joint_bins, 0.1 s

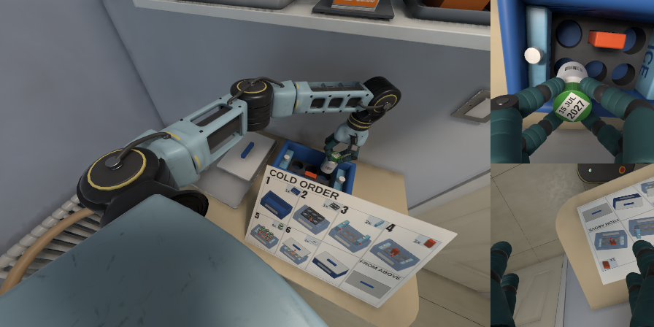R joints 116 68 -81 120 116 -113 -32, 353 -261 388, 0 0 -100, 0 100 0, 112, tips 19 -66 131, 19 66 131, -19 66 131, -19 -66 131. L joints 87 15 -86 58 -93 92 155, 583 95 188, -2 0 -100, -38 92 1, 13, tips 19 14 130, 19 -15 130, -19 -16 130, -19 16 130. Torso joints 783. Base. Head 46 53. Camera 106 51 625, 42 43 -80, 72 -70 0

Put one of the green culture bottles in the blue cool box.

128 128 128 128 128 128 128 255 128 128 128 128 128 128 128 128 128 128 128 128 125 126 127 126 127 125 127 0 128 128 128 128 128 128 128 128 128 128 128 128 128 128 128 128 128 128
